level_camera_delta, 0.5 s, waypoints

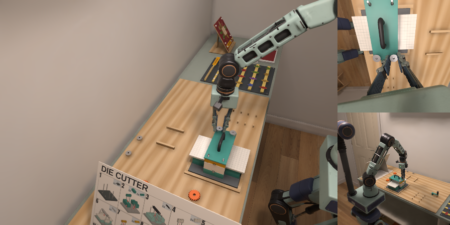R 181 688 697, -1 100 0, -98 -1 20, 23. Base. Camera 1657, -3 65 76, 100 4 0

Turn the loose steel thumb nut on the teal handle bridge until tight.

R500501501499626499477 B500500500
